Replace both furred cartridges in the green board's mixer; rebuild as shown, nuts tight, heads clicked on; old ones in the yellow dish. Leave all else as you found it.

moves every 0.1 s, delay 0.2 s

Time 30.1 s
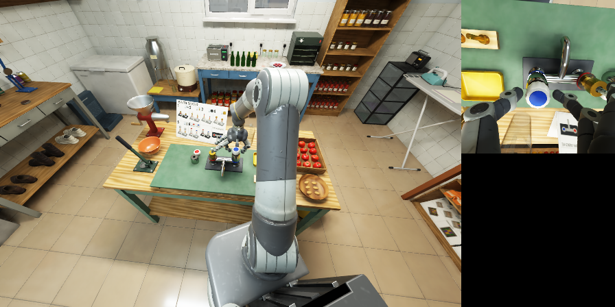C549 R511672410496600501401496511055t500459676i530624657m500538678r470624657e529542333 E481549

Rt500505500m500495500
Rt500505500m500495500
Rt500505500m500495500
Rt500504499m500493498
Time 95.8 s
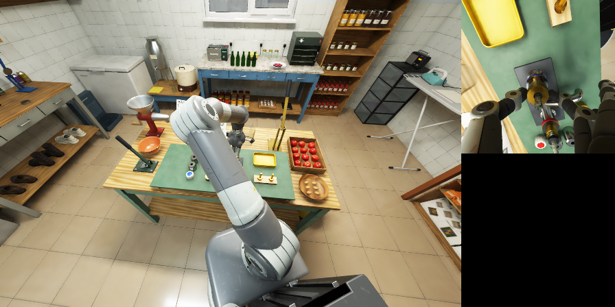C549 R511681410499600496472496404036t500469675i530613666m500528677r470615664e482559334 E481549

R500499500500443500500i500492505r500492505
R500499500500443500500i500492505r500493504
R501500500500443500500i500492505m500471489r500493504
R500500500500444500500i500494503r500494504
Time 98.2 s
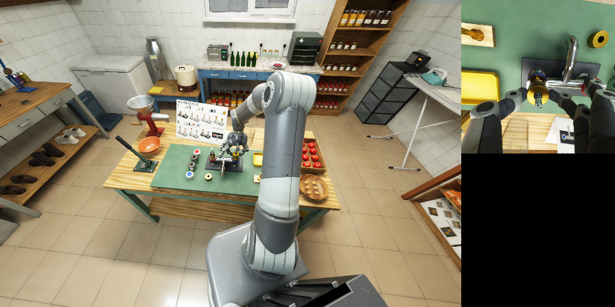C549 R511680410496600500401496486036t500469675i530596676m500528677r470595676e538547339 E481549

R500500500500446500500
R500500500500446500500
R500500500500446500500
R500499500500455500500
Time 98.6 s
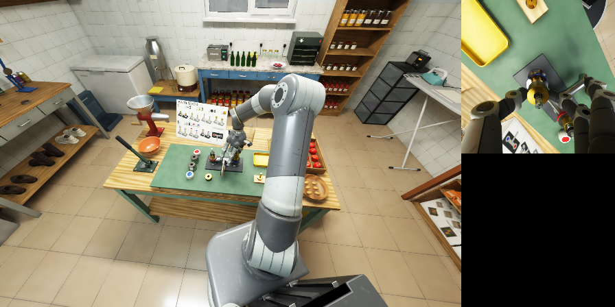C549 R511680410498600497444496417036t500469675i530596676m500528677r470595676e544551341 E481549

R500497500500476500500
R500496500
R500497500
hold
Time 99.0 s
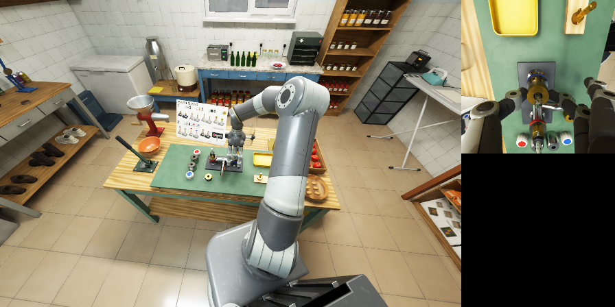C549 R511679410499600496484496401036t500469675i530596676m500528677r470595676e547552342 E481549

R500499500
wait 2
R500495500
R500490500
R500482500
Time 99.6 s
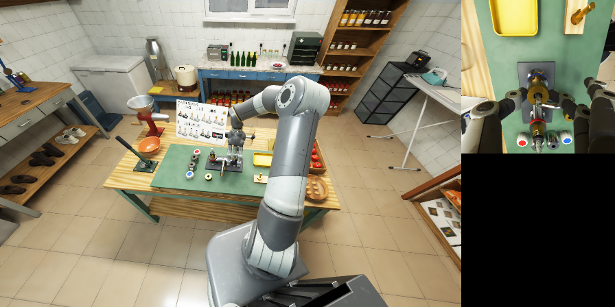C549 R511679410499600496483496402036t500469675i530596676m500528677r470595676e547551341 E481549

R500476500
R500471500
R500471498
R500480492
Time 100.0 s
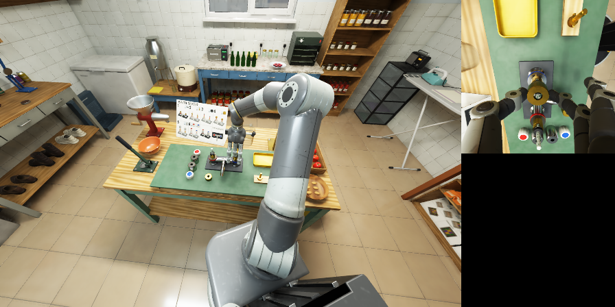C549 R511670410499600496483496402036t500469675i530596676m500528677r470595676e547547336 E481549

R501492483
R502505471
R503516462
R503524458
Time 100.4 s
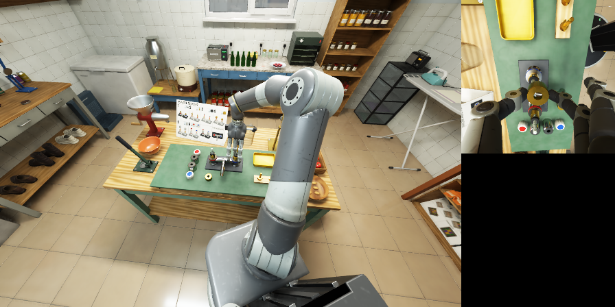C549 R511663405499600496483496402036t500469675i530596676m500528677r470595676e547542330 E481549

R502528459e504495491
R502533463
R502537469
R501542476
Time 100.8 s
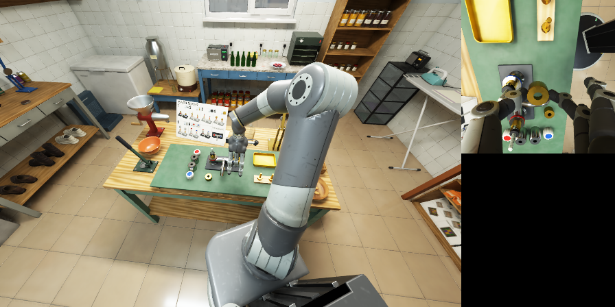C549 R512675387499600496483496402036t500469675i530596676m500528677r470595676e548539326 E481549

R501543483
R501538490
R500531495
R500523498
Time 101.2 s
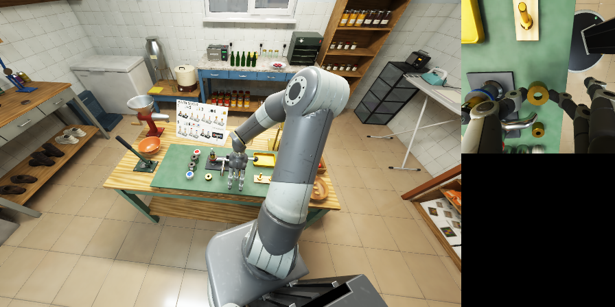C549 R513693377499600496483496402036t500469675i530596676m500528677r470595676e547545334 E481549

R500516500
R500509500
R500505500
R500502500
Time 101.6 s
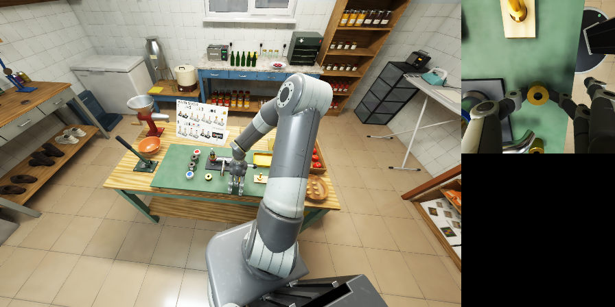C549 R513703377499600496483496402036t500469675i530596676m500528677r470595676e545550340 E481549

hold
hold
R500501500500499500500t500509498m500485496
R500501500500498500500t500499500m500499500
Rt500498500m500501500
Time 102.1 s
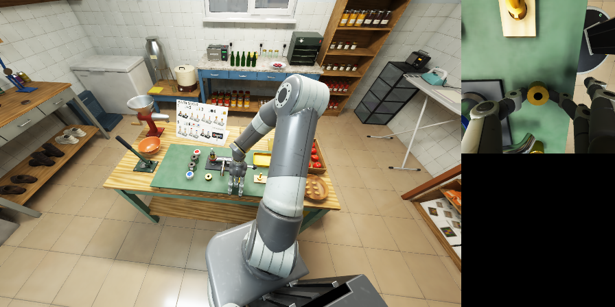C549 R513704377499600496483496402036t500469675i530596676m500528677r470595676e545550340 E481549

R500499500t500497500m500502500
R500491500t500497500m500503500
R500480501500504500500t500493500i500508496m500508500r500509496
R500467505500514500500i500517490r500519490
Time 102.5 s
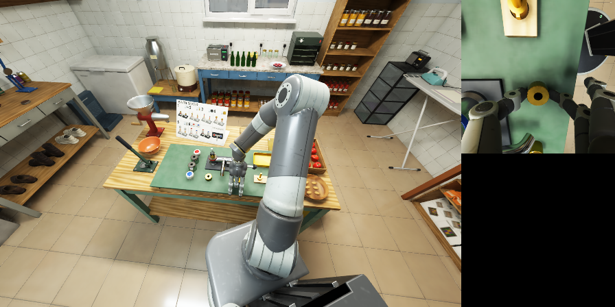C549 R513703377499600496485496401041t500466675i530596676m500531678r470595676e546549339 E481549

R499459512499525500500i500521487m500505500r500523486
R499457523498531500500i500519487r500519487
R498460532498532501500i500513490r500510492
R498465538499533501500t500499501i500507494r500507494
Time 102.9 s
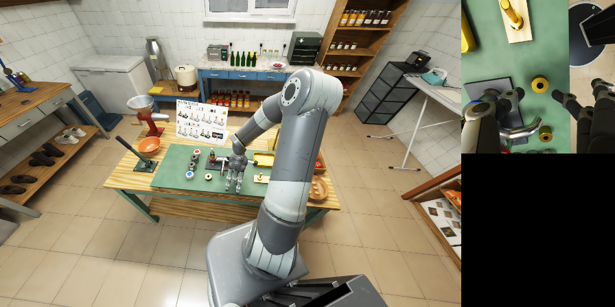C549 R512688381498600496459496409054t500461675i530614666m500538678r470614666e545541330 E481549

R498469542499533501500i500504496r500504496
R498473543499531501500i500504496r500504497
R498478541499529501500
R498489532500523501500
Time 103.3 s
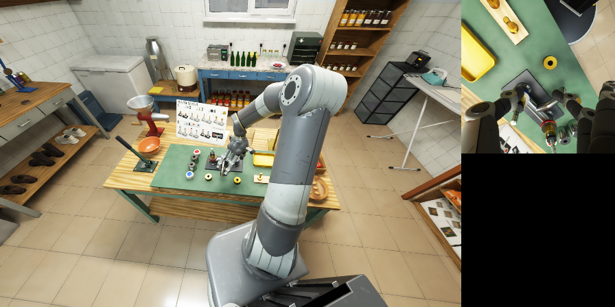C549 R511673398495600496420493440055t500459676i530621660m500538678r470623658e543541330 E481549

R499501522500516501500
R499511510500508500500
R500516503
R500512500
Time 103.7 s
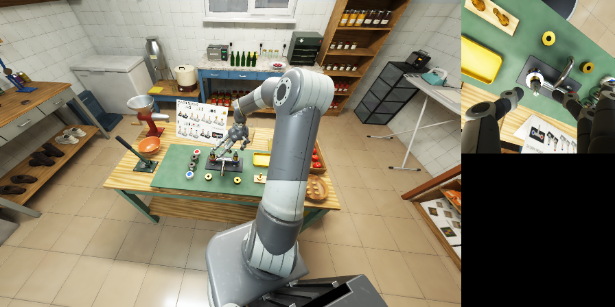C549 R511670410492600497406492468055t500459676i530621660m500538678r470625657e542545336 E481549

R500506500
R500502500
hold
hold
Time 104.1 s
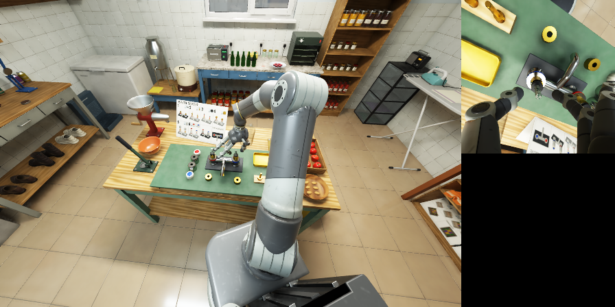C549 R511674410493600497406492468055t500459676i530621660m500538678r470625657e542547337 E481549

hold
Rt500506500i500504496m500495500
hold
Rm500495500
Rt500506500i500504496m500495500
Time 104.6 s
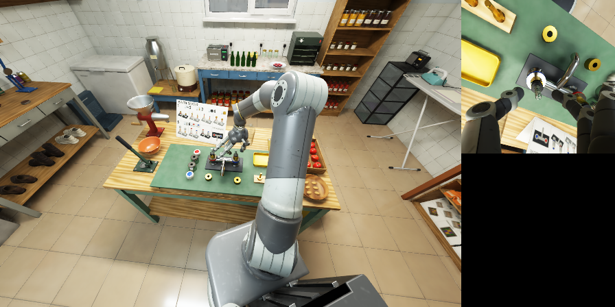C549 R511674410493600497406492468049t500463676i530621661m500535678r470625657e542547337 E481549

Rt500506500m500495500
Rt500506500m500495500
Rt500506500m500495500
Rt500506500m500495500
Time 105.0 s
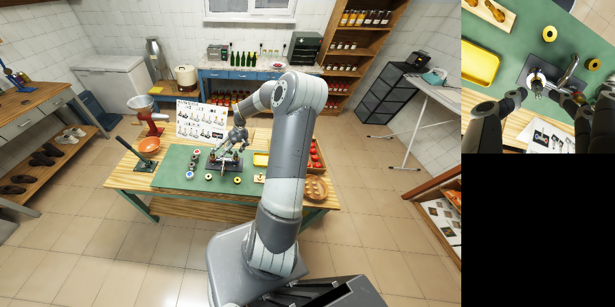C549 R511674410493600497406492468037t500469676i530620661m500529678r470625657e542547337 E481549

Rt500506500m500495500
Rt500506500m500495500
Rt500506500m500495500
Rt500506500m500495500
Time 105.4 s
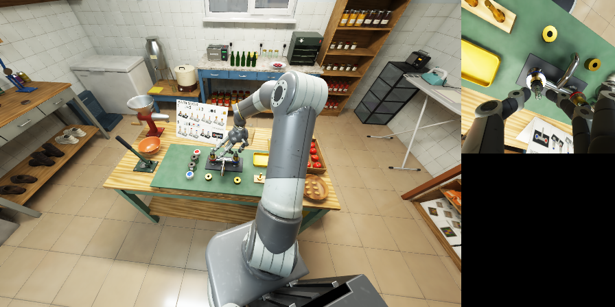C549 R511674410493600497406492468023t500476676i530620661m500523678r470625657e542547337 E481549

Rt500506500m500495500
Rt500506500m500495500
Rt500506500m500495500
Rt500506500m500495500
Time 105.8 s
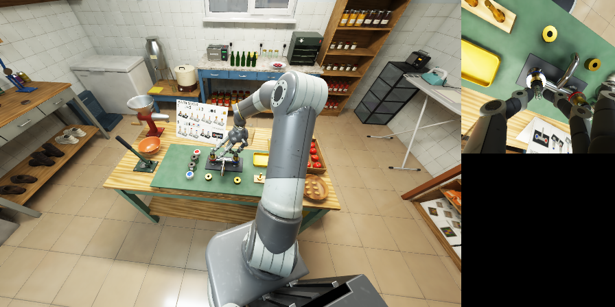C549 R511674410493600497406492468013t500482676i530620661m500518678r470625657e542547337 E481549

Rt500501500m500499500
Rt500505498i500504497m500492497r500498502
Rt500509495i500499500m500484493r500494505
Rt500513493i500495504m500479490r500493506
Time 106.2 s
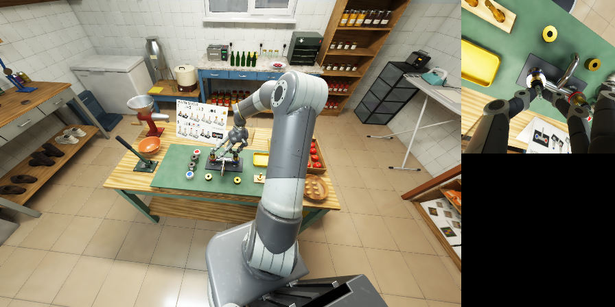C549 R511674410493600497406492468009t500484677i530620661m500516678r470624657e542546337 E481549

R500498500t500513494i500492506m500480491r500492506
R500495500i500492506m500480491r500492506
R500491500t500513495i500492506r500492506
R500487500i500492505r500492505
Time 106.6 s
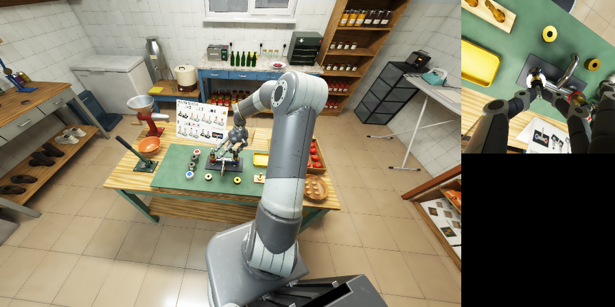C549 R511674410493600497406492468006t500485675i530614666m500515677r470615664e542546337 E481549

R500483499i500492505r500492505
R500480499r500492505
R505482500500501500500i500493504r500492505
R513487501500503500500r500492504
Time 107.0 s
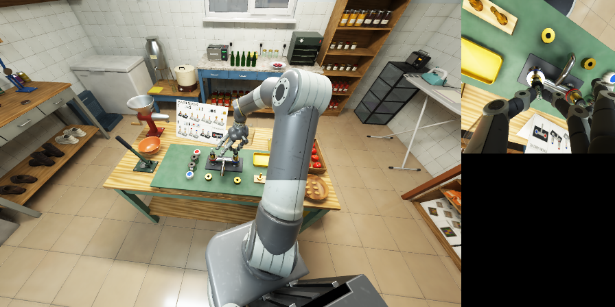C549 R511667410493600497406492468006t500486676i530605672m500515677r470606671e541543333 E481549

R526495502500506500500
R538501502500508500500
R544506501500509500500i500498501r500496502
R546509502500509500500
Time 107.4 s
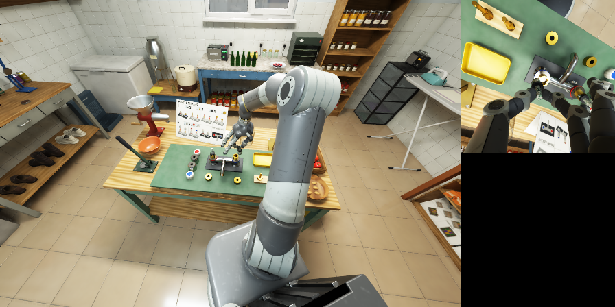C549 R521664411493600498403493476006t500486676i530600674m500515677r470598675e545542330 E481549

R547512502500509500500
R547513502500510500500
R546513502500510500500
R545514502500510500500
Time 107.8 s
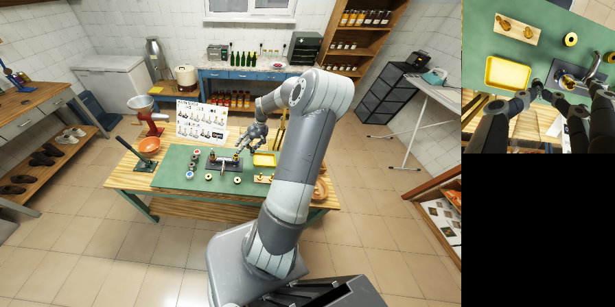C549 R542669411492600499401492490006t500486676i530599675m500515677r470595676e552544331 E481549

R544516502500509500500
R542517502500509499500
R534517501500508499500
R522517500501506500500
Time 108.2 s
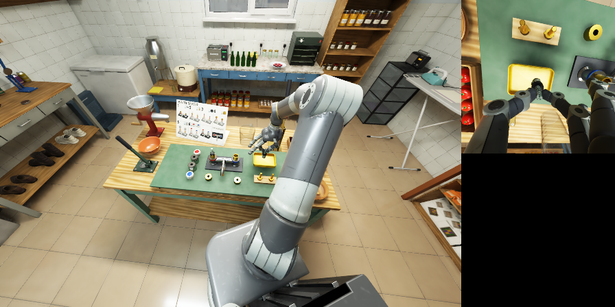C549 R561676412492600500400492505006t500486676i530599675m500515677r470595677e560548333 E481549

R512513500501504500500
R505508500
R500505500
hold
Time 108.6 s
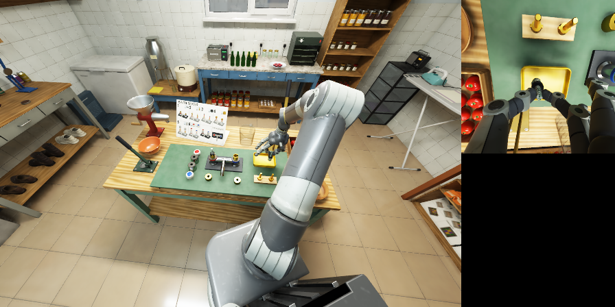C549 R568682413492600501401492511006t500486676i530599675m500515677r470595677e563552335 E481549

hold
R500500500
R500500500
hold
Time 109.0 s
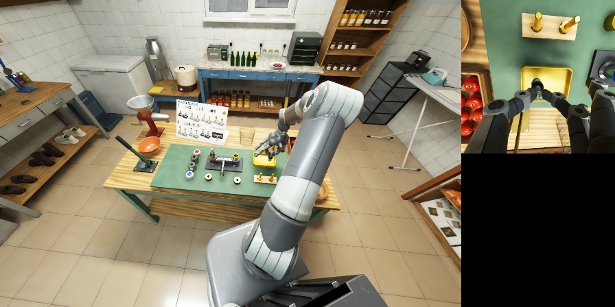C549 R568683412492600501401492511006t500486676i530599675m500515677r470595677e563552335 E481549

hold
R500507501
R500514502
R500518501
R500516500
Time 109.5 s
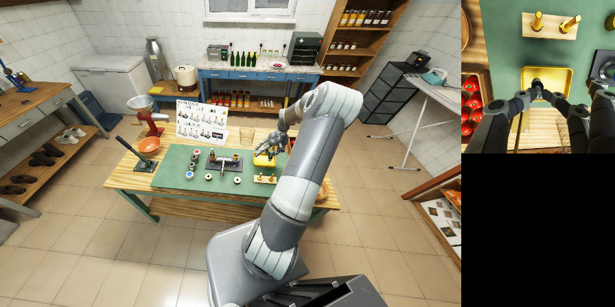C549 R568685413492600501401492511006t500486676i530599675m500515677r470595677e564554337 E481549

R499511499
R500506500
hold
hold
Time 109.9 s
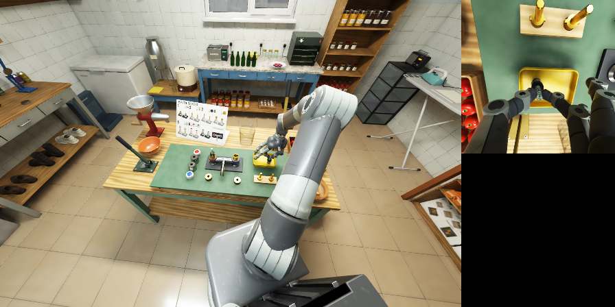C549 R568691413492600501401492511006t500486676i530599675m500515677r470595677e565556339 E481549

hold
R500501500500499500500t500510496i500499500m500485494
R500501500500498500500t500503499m500495498
R500500499t500499500i500501500m500501500
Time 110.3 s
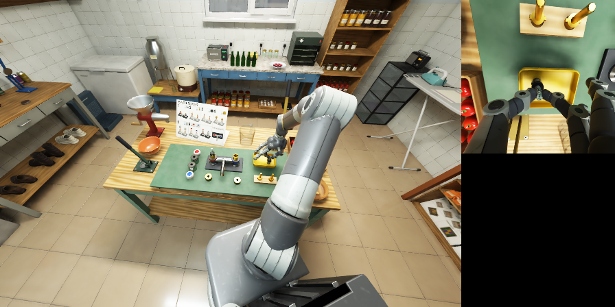C549 R568691413492600501401492510006t500486676i530598675m500515677r470595677e565557339 E481549

R500499499t500498500i500501500m500502500
R499495500500501500500t500496500m500503500
R499490500500502500500t500496500m500503500
R500486500t500491500i500512492m500507500r500515492
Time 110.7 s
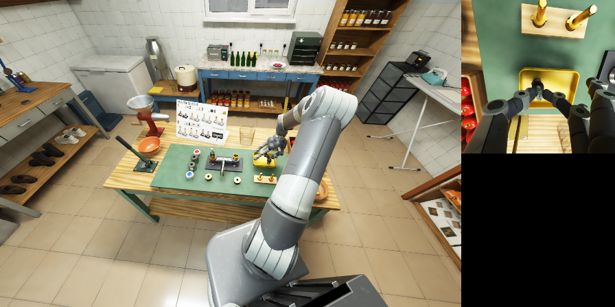C549 R568690413492600501401492510011t500483676i530599675m500518678r470595677e565556338 E481549

R500484499i500519488m500505500r500520488
R496482492i500520487r500521487
R489483483i500514489r500516489
R482485473i500507494r500511491
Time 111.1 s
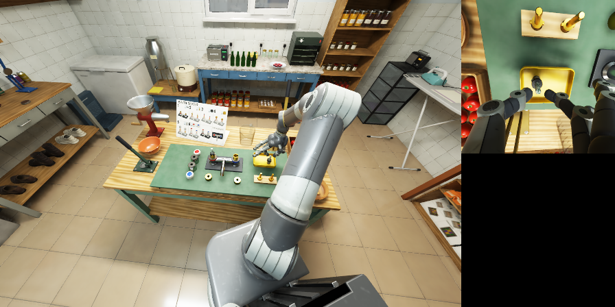C549 R567684411492600501401492511024t500475676i530616665m500523678r470612667e563552335 E481549

R478490464i500505496r500507494
R477494460499499500500
R476496460i500505496
R476499461
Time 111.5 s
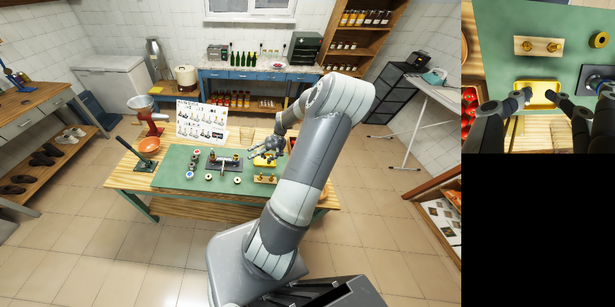C549 R558679397492600501401492510026t500474676i530622659m500523678r470623658e557542325 E481549

R478503464r500501499
R484508474i500501499
R491512484i500502498
R496510493
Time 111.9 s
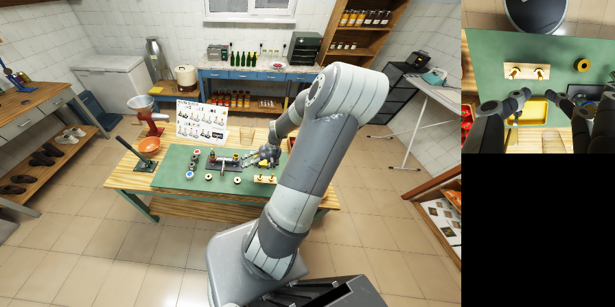C549 R549680382493600501401492510026t500474676i530623659m500523678r470624657e552536318 E481549

R499507498500499500500
Ri500503497
R500502500
hold
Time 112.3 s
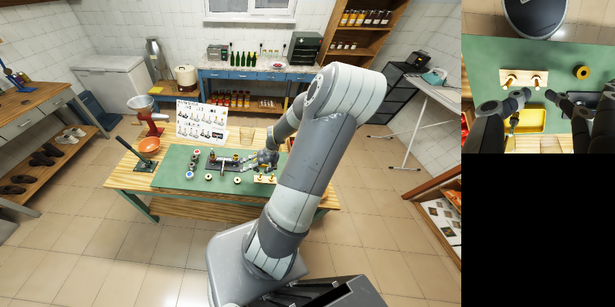C549 R548683380492600501401492509026t500474676i530622659m500523678r470625657e553536319 E481549

hold
hold
R500507500
R499515500
R499518500
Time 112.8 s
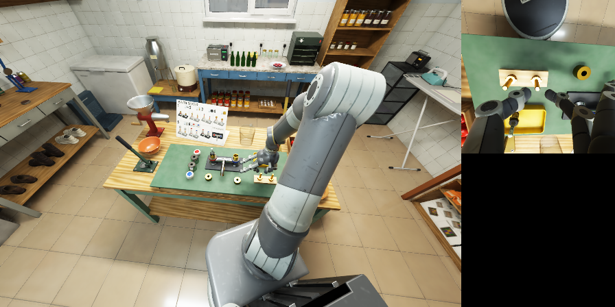C549 R548684380492600501401492509026t500474676i530622659m500523678r470625657e553537320 E481549

R500516499
R500510499
R500505500
hold
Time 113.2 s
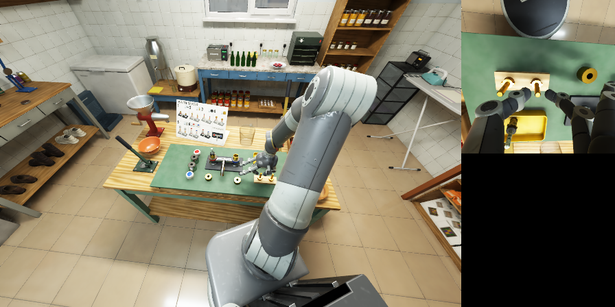C549 R548691380492600501401492509026t500474676i530622659m500523678r470625657e555540325 E481549

hold
R500500500
hold
Rt500504500i500502498m500496500
Rt500505500
Rt500505500m500496500
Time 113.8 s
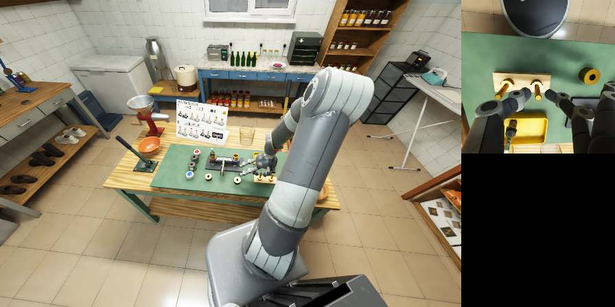C549 R548692380492600501401492509025t500474676i530622659m500523678r470625657e555541325 E481549

Rt500505500i500503497m500496500
Rt500505500m500496500
Rt500505500m500496500
Rt500505500m500496500
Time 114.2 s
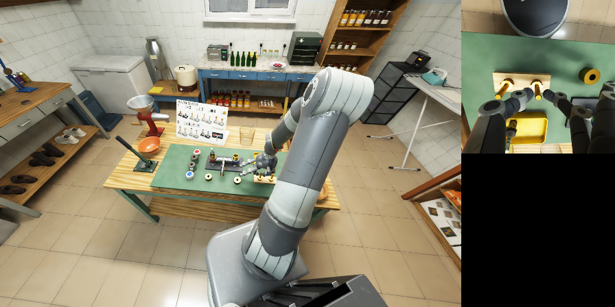C549 R548692380492600501401492509015t500480676i530621660m500519678r470625657e555541325 E481549

Rt500505500m500496500
Rt500502499m500497499
Rt500506497i500501499m500489495r500495504
Rt500511495i500497502m500482492r500493506
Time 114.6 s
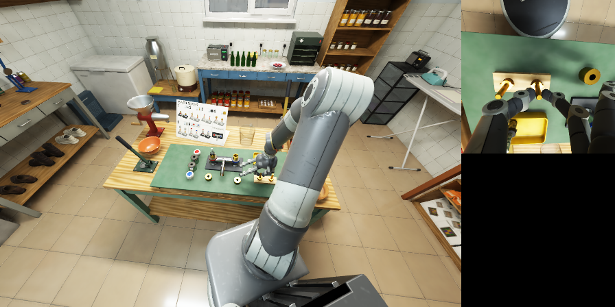C549 R548692380492600501401492509009t500484676i530621661m500516678r470625657e555541325 E481549

Rt500512494i500494505m500480491r500493506
R500499500t500513495i500493505r500492506
R500496500i500495504r500492506
R500492500i500496503r500492506
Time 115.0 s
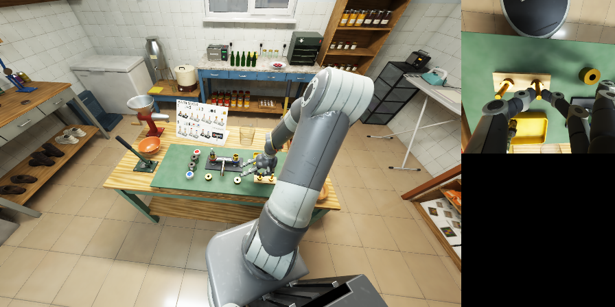C549 R548692380492600501401492509006t500485675i530614666m500514677r470618662e555541325 E481549

R500486499i500495504r500492505
R499481500i500497502r500492505
R493477506r500492505
R484475513i500499500r500492505
